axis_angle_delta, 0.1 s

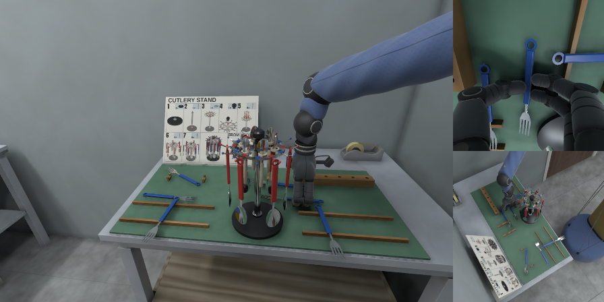R 709 -440 14, 0 0 -100, -100 1 0, 7, tips 0 -16 158, 15 14 160, -15 13 160. Base. Camera 76 -320 504, 88 16 -44, 15 -99 -5

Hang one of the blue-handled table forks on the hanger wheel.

position: 0.1 -0.1 1.4; gripper: 0.0; thumb: 0.0 0.3 -0.2; index: 0.0 -0.2 -0.1; middle: 0.0 -0.4 -0.2
base: 0.0 0.0 0.0
